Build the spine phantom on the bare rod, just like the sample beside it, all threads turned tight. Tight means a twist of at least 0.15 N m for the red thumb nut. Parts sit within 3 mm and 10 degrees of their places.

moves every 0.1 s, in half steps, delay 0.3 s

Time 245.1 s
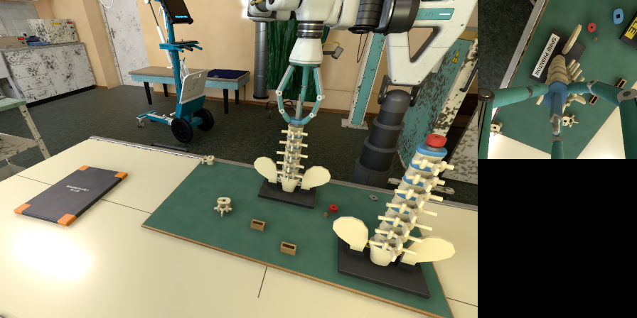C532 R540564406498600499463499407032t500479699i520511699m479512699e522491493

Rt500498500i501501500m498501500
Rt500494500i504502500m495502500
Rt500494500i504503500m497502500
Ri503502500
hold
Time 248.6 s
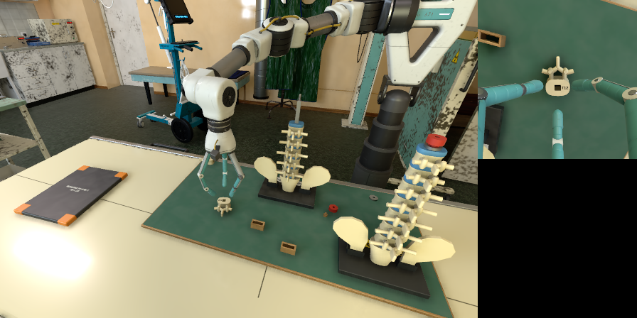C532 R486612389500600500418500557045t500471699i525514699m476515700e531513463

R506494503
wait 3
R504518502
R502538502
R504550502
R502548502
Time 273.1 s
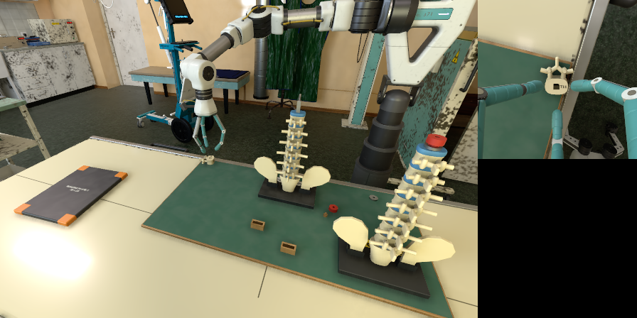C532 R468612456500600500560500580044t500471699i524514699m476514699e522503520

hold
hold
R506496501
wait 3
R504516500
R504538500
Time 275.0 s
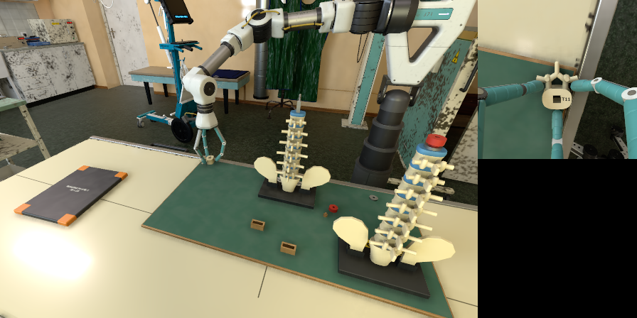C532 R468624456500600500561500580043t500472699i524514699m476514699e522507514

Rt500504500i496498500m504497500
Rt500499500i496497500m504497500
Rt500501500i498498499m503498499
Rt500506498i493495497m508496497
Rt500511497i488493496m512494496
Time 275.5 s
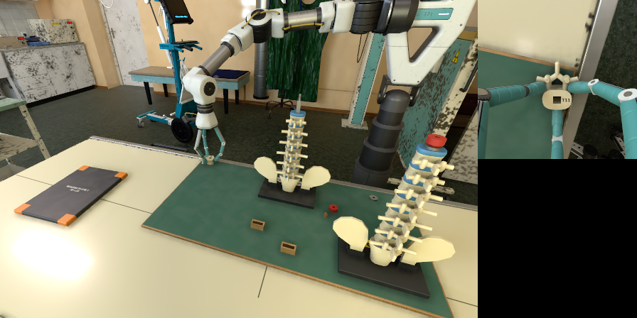C532 R468624456500600500561500580034t500476699i520512700m480512700e522507514

Rt500512497i486492496m513493496
Rt500507498i491495497m508495497
hold
hold
R504472500t500506499
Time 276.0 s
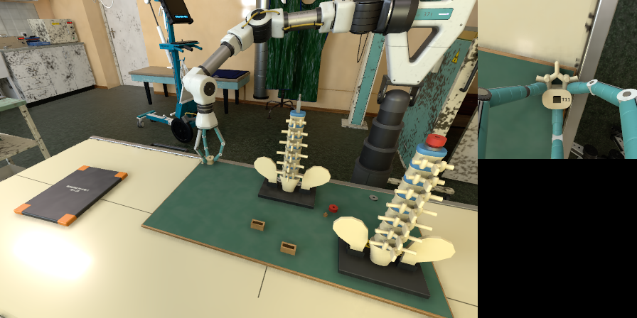C532 R468624456500600500561500580031t500477699i519511699m482511699e522507514

R508446497500498500500
R526410487498490500500
R550388474500482500500
R571374460500472500500
R587368450500464500500
R593368445500458500500t500508498i491494497
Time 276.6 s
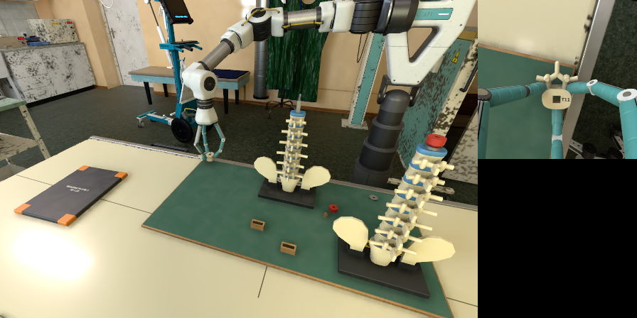C532 R470616455500600500559500581031t500477699i519511699m482510699e522503520

R600370444500454500500t500509498i490493497m510494497
R602374442500450500500t500510497i488492496m511493496
R602376440500448500500t500509498i490493497m510494497
R602376440500446500500t500510497i488492496m511493496
R604376438500442500500t500508498i490493497m510494497
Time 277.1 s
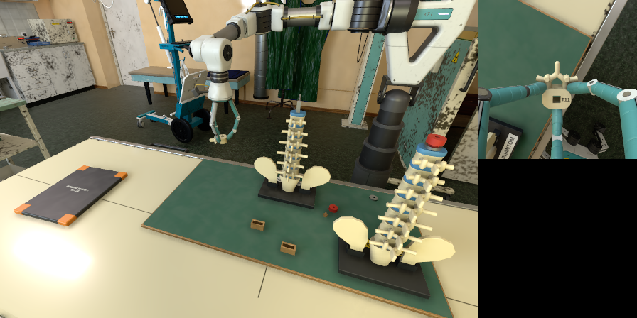C532 R487591445499600499535501594031t500477699i519511699m482510699e523500526

R604378438500440500500t500506498i492494497m508495498
R606378438500436500500
R606378440500434500500
R606380440500430500500m507495498
R604380440500428502500
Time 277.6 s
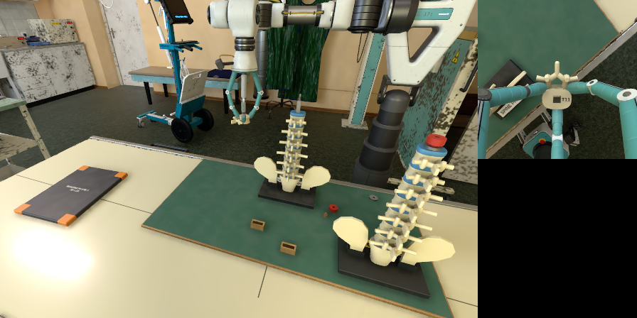C532 R507566432499600498496502600031t500477699i519511699m482511699e522496520

R602386444500428502500
R586402452500438502500e503446442
R569424464500450500500e505446460
R541450481500470500500e505460478
R521474493
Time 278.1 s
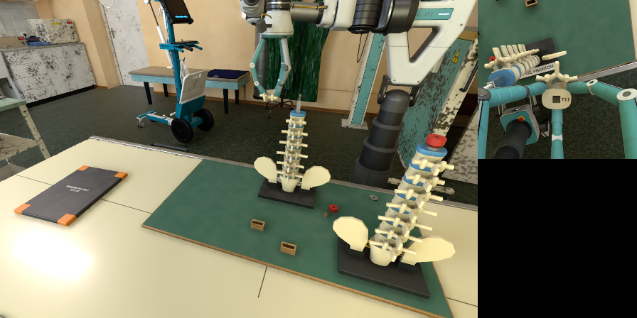C532 R527543420499600498450501587031t500477699i519511699m482510699e521490506

hold
hold
hold
hold
hold
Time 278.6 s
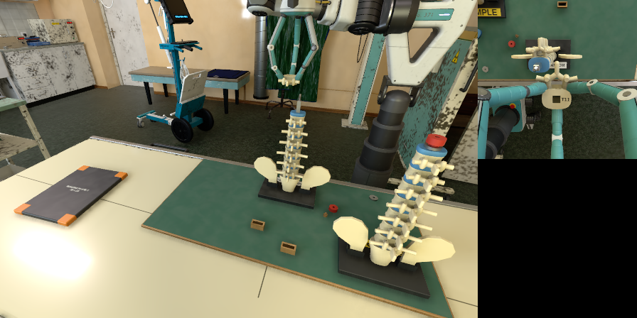C532 R534535416499600498435501576031t500477699i519511699m482510699e522484503

R502498500
hold
R502498500
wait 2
R512500483500498500500
R522504466498496502500
R532508452
R535508448
R529510457500498502500
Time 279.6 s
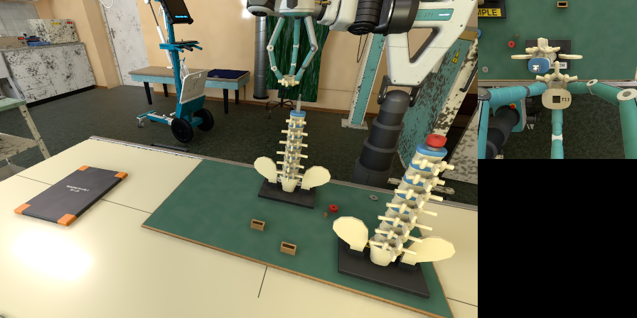C532 R534536415499600498435502576031t500477699i519511699m482510699e522484501

R520514470
R512520485
R507526495
R504530500
R504532502
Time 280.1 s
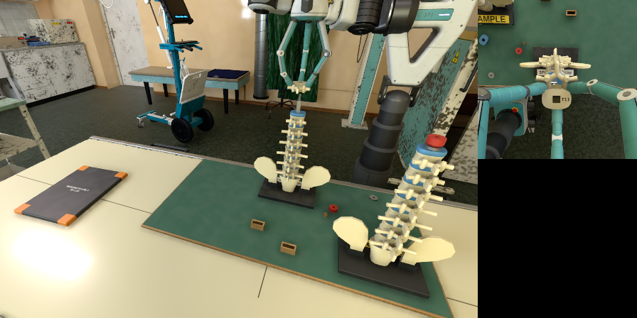C532 R539539406498600497434501575031t500477699i519511699m482510699e523483493

R504532500
R504528500498500500500
R504520502
hold
hold
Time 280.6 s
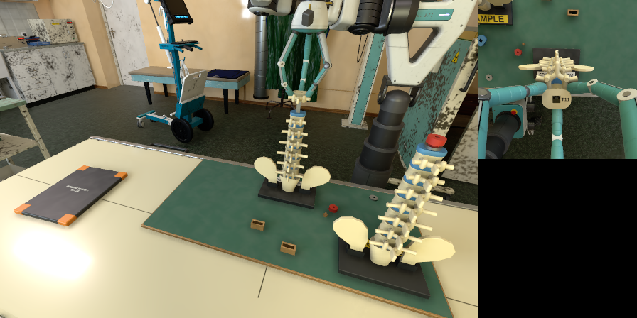C532 R540545406498600497434501575031t500477699i519511699m482510699e522485494

hold
hold
R502508500
R502520500
R502528500
R504526502t500505499i494495498m506497498
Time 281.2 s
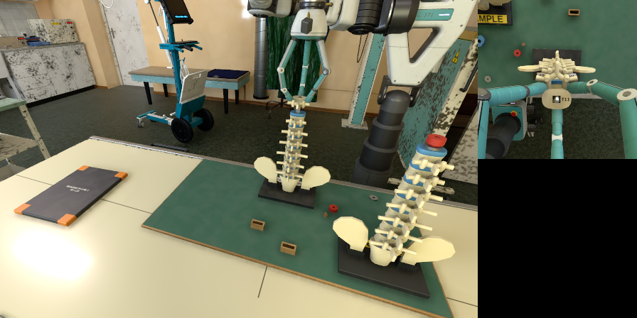C532 R540547406498600497434502575031t500477699i519511699m482510699e522486494

R504518502t500502500i498498500m502499500
Rt500499500i501500500m499500500
Rt500499500i501501500m499501500
Rt500498500i501501500m498501500
Rt500498500i502501500m498501500
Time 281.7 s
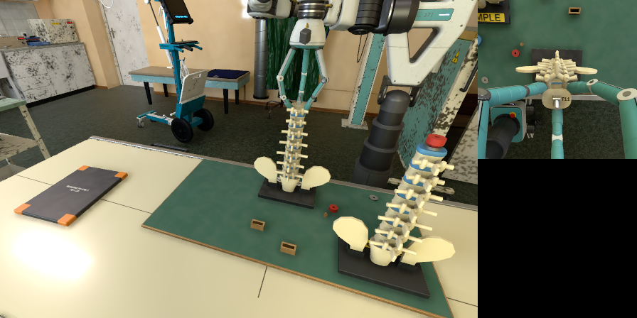C532 R540552406498600497434502575033t500476699i520511699m481511699e522488495

Rt500497500i503502500m497501500
Ri502501500
Rt500499500i503502500m497502500
Rm497502500
Rt500499500
hold
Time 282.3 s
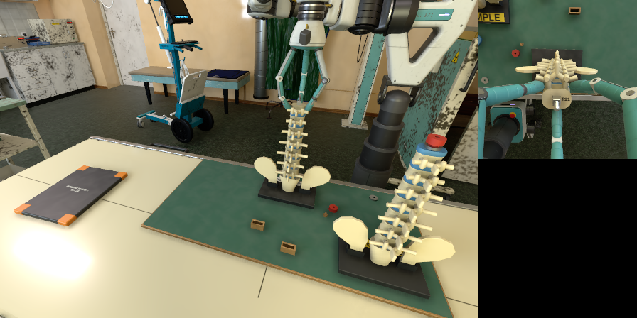C532 R540553406498600497434502575041t500472699i523513699m477513699e522488495

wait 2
R504472500500504500500
R509452493500510500500e503482492
R526444465500528500500t500503500i495497499m505497499e509472459
R545458431500548498500t500501500i499500500m501500500e517464424
R547494397500568498500t500503500i495498499m504498499e525474392
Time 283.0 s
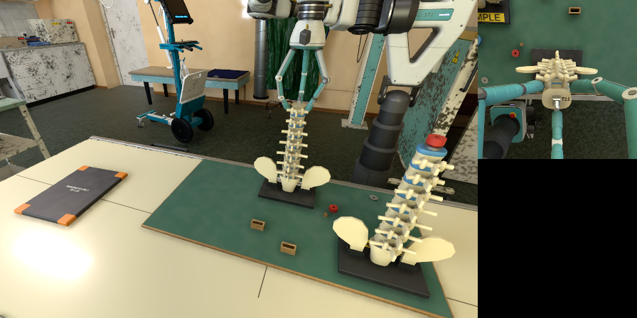C532 R540551406498600497434502576045t500471699i525514699m475514699e522487494

R537532376500580496500t500499501i502501501m498502501
R521568378500586498500
R506590386498588498500
R498610403498586498500
R492626418498582498500
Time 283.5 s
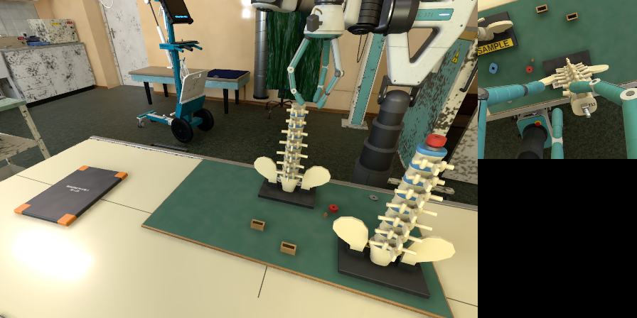C532 R546548389499600498468502595040t500473699i522513699m477513699e527482474

R493638441498570500500
R497640459498558500500
R501622478498542500500
R505594491498528500500
R504556499
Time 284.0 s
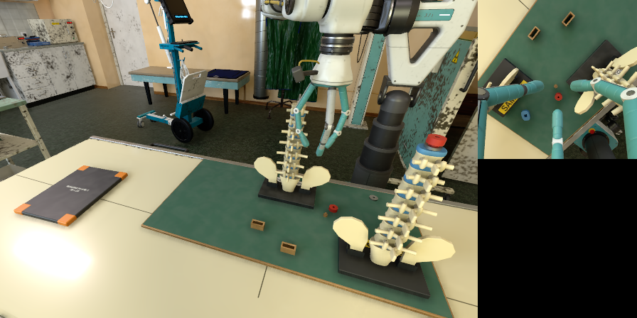C532 R546572371500600499523501597043t500472700i524514700m476514700e532492459

R504526500
hold
hold
hold
hold
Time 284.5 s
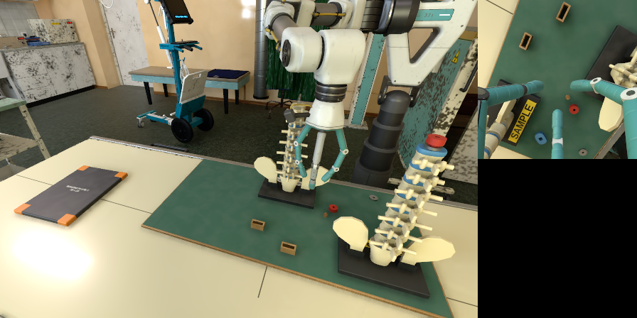C532 R546588369500600498539502592043t500472700i524514700m476514700e533498457

B496507500
B491518500
B484532500
B478543500
B473552500
B470557500
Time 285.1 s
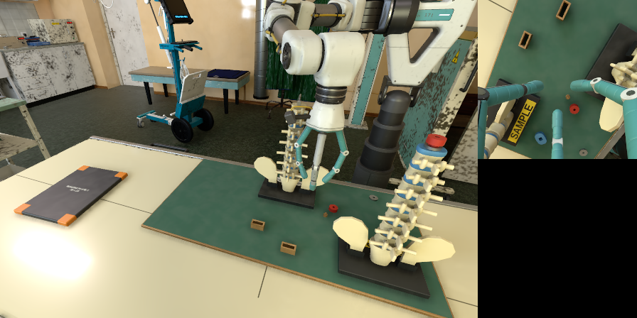C532 R549589370500600498539502592043t500472700i524514700m476514700e540497458

B470557500
B471554500
B474548500
B479540500
B485529500
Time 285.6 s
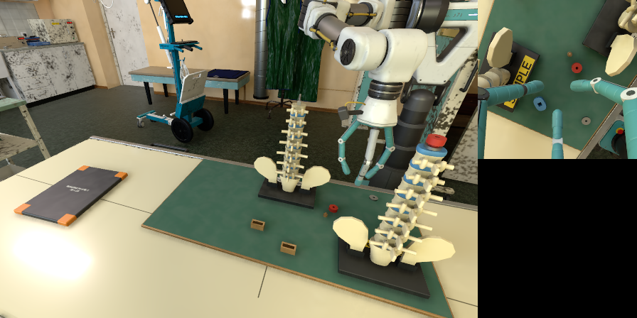C532 R582587373499600498538502592043t500472700i524514700m476514700e572497461

B492516500
hold
hold
hold
hold
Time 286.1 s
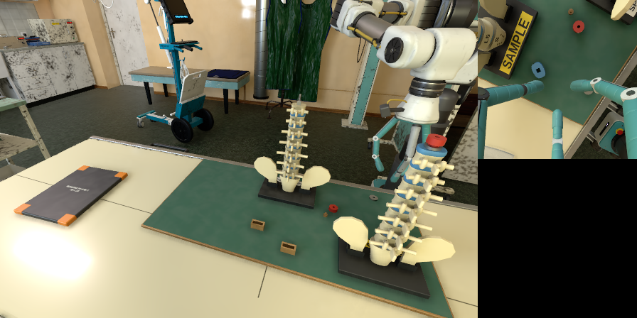C532 R600587376499600498539502592043t500472700i524514700m476514700e586498464

hold
hold
hold
hold
hold
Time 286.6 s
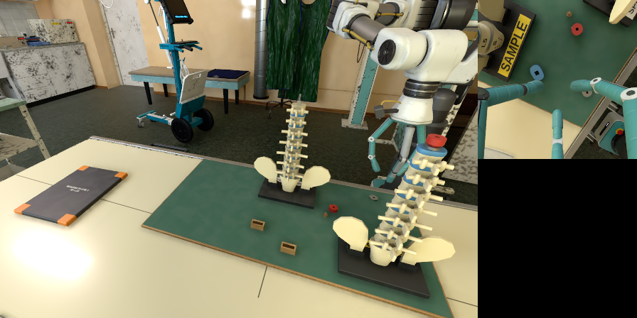C532 R598588376500600498539502592043t500472700i524514700m476514700e586498464

hold
R502508496500514500500
R503520490500528500500
R504542480500548500500
R503560472500564500500
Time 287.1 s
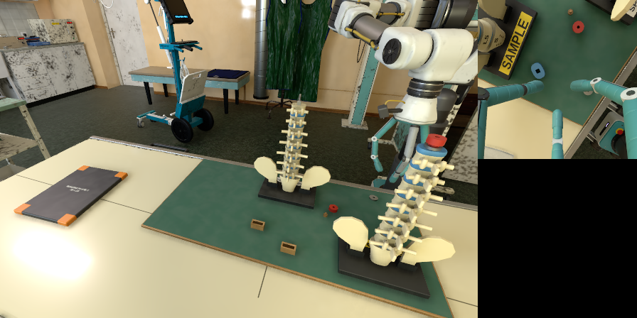C532 R598588375500600498542502591043t500472700i524514700m476514700e586498464

R504568468500576498500
R504566468500582498500
R503556474500582500500
R505548478500582500500
R505548478500580500500
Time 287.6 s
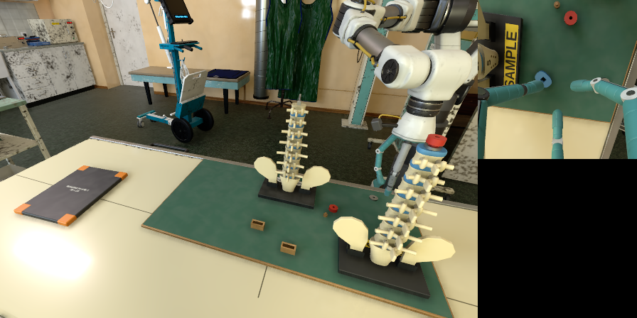C532 R599599370500600499574501567043t500472700i524514700m476514700e590504457

R505554476502578500500
R505552476500566500500
R505546478500552500500
R503528488500532500500
R502514496
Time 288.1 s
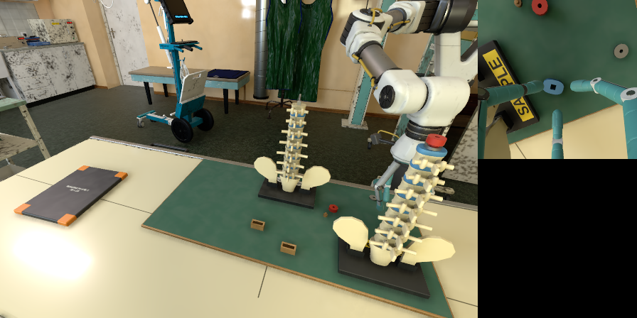C532 R599610365500600500598500518043t500472700i524514700m476514700e595510451

hold
R502498500
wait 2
R502518500
R504538500
R504550500
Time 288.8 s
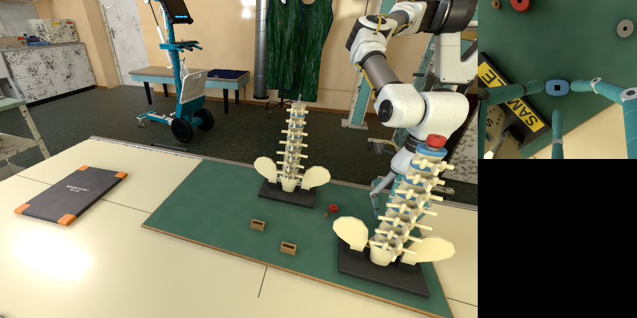C532 R599615364500600500600500504043t500472700i524514700m476514700e598513448

R504548500
R504540502
R504536502
R502524502
hold
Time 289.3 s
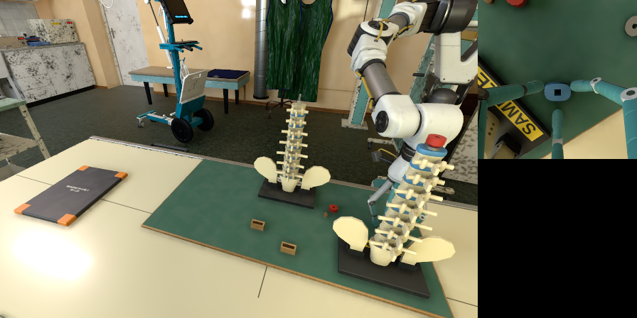C532 R599622363500600500600500504043t500472700i524514700m476514700e600518447

hold
Rt500504500i497498500m502498500
Rt500506500i495497500m504497500
hold
Rt500506500i494497500m505497500
